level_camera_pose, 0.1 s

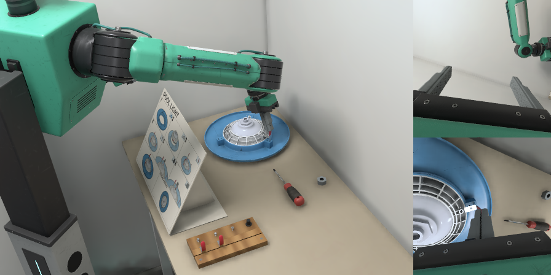R 104 1109 1595, 22 95 -21, 69 -30 -65, 1. L -298 796 1609, 95 -27 14, 27 96 2, 110. Base. Camera 1202, -6 58 81, 99 10 0
R526777649522595479569470435001 L426699652595473514527596502110 B500500500

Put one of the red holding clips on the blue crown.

R526780649522595479569470435000
